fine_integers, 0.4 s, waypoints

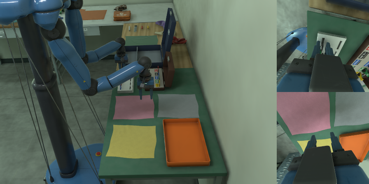R 489 -79 142, 0 0 -100, 100 1 0, 50. L 311 412 51, 0 0 -100, 100 0 0, 20. Base. Camera 505 -1400 1070, -4 83 -56, 100 1 -5
48867,-7902,14164,-22124,-22287,-90,4973,31104,41221,5129,-22195,-22179,42,2004,0,0,0

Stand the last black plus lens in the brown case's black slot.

48860,-7904,14173,-22124,-22288,-92,4973,31023,41177,5098,-22202,-22195,13,1404,1,17,0
